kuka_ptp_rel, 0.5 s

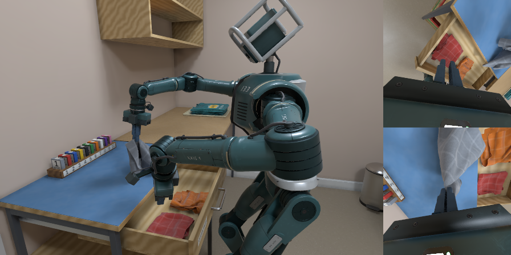R joints 99 11 -99 66 95 -81 -23, 576 -34 981, 14 2 -99, -97 21 -13, 2. L joints 89 83 -101 117 99 -57 -134, 400 306 903, 19 -39 -90, 26 -87 43, 10. Torso joints 380. Base. Camera 247 928 1303, 8 -96 -27, -100 -8 -2

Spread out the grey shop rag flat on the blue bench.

R: PTP_REL {A1 -6.09, A2 -3.49, A3 -2.73, A4 -4.91, A5 -6.21, A6 13.22, A7 0.39}
R: GRIP(4.4)
L: PTP_REL {A1 -0.08, A2 -0.04, A3 -0.06, A4 -0.04, A5 -0.05, A6 0.12, A7 -0.02}
